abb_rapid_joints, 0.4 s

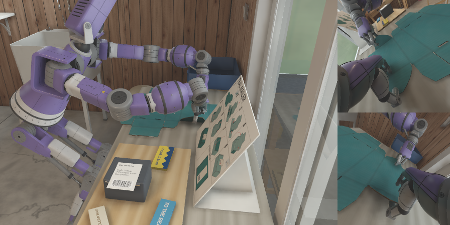R joints 111 27 -59 55 99 -79 -58, 655 -112 23, 1 6 -100, 17 98 6, 30, tips 16 16 107, 16 78 107, 6 44 74, -10 40 66. L joints 117 20 -70 43 100 -83 -69, 657 109 0, 0 10 -99, 0 99 10, 29, tips 16 -16 107, 16 -77 106, 6 -43 74, -10 -40 66. Torso joints 264. Base. Camera 650 -1244 646, -9 88 -47, 99 11 1
T_ROB_R: MoveAbsJ [110.9,26.7,-59.1,54.8,98.8,-78.7,-58.1], vmax, fine, tool0;
T_ROB_R: g_MoveTo 29.8;
T_ROB_R: Set_thumb [16.3,15.9,106.9];
T_ROB_R: Set_index [15.9,78.0,107.3];
T_ROB_R: Set_middle [5.9,43.6,74.5];
T_ROB_R: Set_ring [-10.2,40.3,66.2];
T_ROB_L: MoveAbsJ [116.5,19.5,-69.9,43.0,100.4,-82.9,-69.3], vmax, fine, tool0;
T_ROB_L: g_MoveTo 29.2;
T_ROB_L: Set_thumb [15.8,-16.0,107.1];
T_ROB_L: Set_index [16.2,-76.9,105.9];
T_ROB_L: Set_middle [6.1,-43.4,74.4];
T_ROB_L: Set_ring [-10.1,-40.2,66.0];
Set_torso [264.1];
Set_base [0.0,0.0,0.0];

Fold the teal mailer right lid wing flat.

T_ROB_R: MoveAbsJ [112.7,26.6,-64.7,63.4,91.1,-68.8,-33.8], vmax, fine, tool0;
T_ROB_R: g_MoveTo 29.7;
T_ROB_R: Set_thumb [15.3,16.0,106.9];
T_ROB_R: Set_index [15.7,78.1,107.3];
T_ROB_R: Set_middle [5.9,43.6,74.6];
T_ROB_R: Set_ring [-10.2,40.3,66.8];
T_ROB_L: MoveAbsJ [115.7,18.5,-71.1,41.5,99.1,-82.2,-69.8], vmax, fine, tool0;
T_ROB_L: g_MoveTo 36.9;
T_ROB_L: Set_thumb [16.3,-16.0,106.9];
T_ROB_L: Set_index [13.3,-90.9,111.5];
T_ROB_L: Set_middle [6.1,-42.9,74.2];
T_ROB_L: Set_ring [-10.0,-40.2,66.6];
Set_torso [265.2];
